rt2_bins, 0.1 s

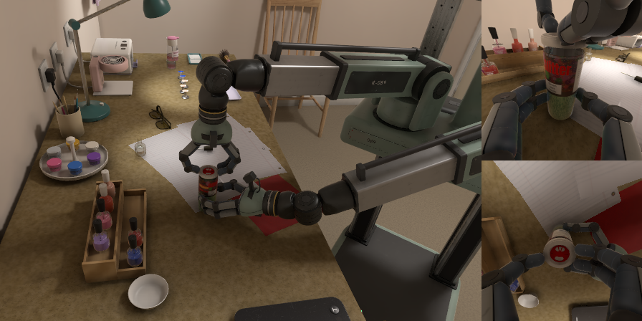R 540 -476 115, 0 0 -100, -68 74 0, 39, tips 0 -32 130, 12 25 131, -12 24 131. L 538 -473 43, 22 -95 -22, -97 -22 0, 39, tips 0 28 145, 12 -28 146, -12 -28 146. Camera 1099 -67 656, -70 -41 -58, -55 83 8

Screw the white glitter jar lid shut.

0 129 128 128 128 128 116 205 128 128 128 128 128 128 128 128 128 128 128 128 128 128 128 206 128 128 128 128 128 128 128 128 128
